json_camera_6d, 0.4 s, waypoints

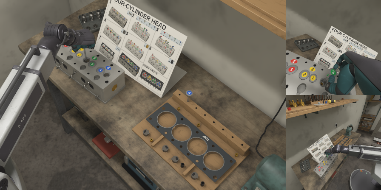R -245 -200 1473, -7 44 89, 77 -55 33, 5, tips 18 29 104, 19 64 104, 7 34 77, -8 30 70, -18 31 62. Base. Camera 1274, 0 -58 -81
{"arm": {"position": [-0.245, -0.200, 1.473], "rotation": [-0.638, -0.710, 0.298, 0.766, -0.548, 0.335], "gripper": 0.005, "thumb": [0.018, 0.029, 0.104], "index": [0.019, 0.064, 0.104], "middle": [0.007, 0.034, 0.077], "ring": [-0.008, 0.030, 0.070], "little": [-0.018, 0.031, 0.062]}, "base": [0.000, 0.000, 0.000]}

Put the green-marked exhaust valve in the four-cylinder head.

{"arm": {"position": [-0.245, -0.188, 1.489], "rotation": [-0.640, -0.701, 0.316, 0.766, -0.547, 0.338], "gripper": 0.003, "thumb": [0.018, 0.029, 0.103], "index": [0.019, 0.061, 0.103], "middle": [0.007, 0.034, 0.077], "ring": [-0.008, 0.030, 0.069], "little": [-0.017, 0.031, 0.063]}, "base": [0.000, 0.000, 0.000]}
